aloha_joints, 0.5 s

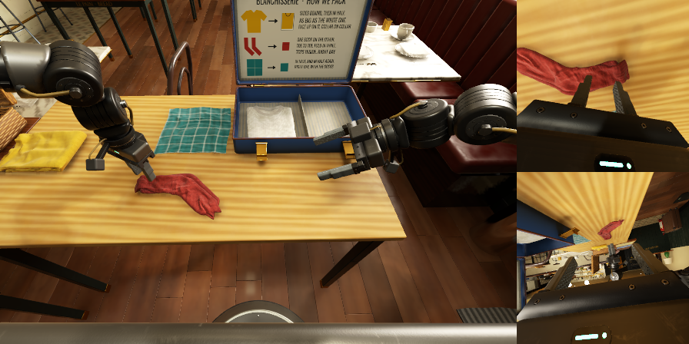R joints 96 58 -107 119 -24 20 73, 475 -149 167, 6 85 -53, -100 7 0, 100. L joints 111 41 -121 111 -69 8 131, 492 312 82, 0 0 -100, 44 90 0, 39. Torso joints 650. Base. Head 0 52. Camera 125 0 558, 61 0 -79, 0 -100 0
[1.932, 0.721, -2.116, 1.937, -1.196, 0.147, 2.286, 0.36, 1.683, 1.008, -1.870, 2.078, -0.411, 0.346, 1.281, 0.91, 0.650, 0.000, 0.000, 0.000, 0.001, 0.909]

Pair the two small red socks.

[1.941, 0.695, -2.103, 1.962, -1.201, 0.157, 2.198, 0.36, 1.683, 1.008, -1.870, 2.078, -0.410, 0.346, 1.281, 0.91, 0.650, 0.000, 0.000, 0.000, 0.002, 0.909]
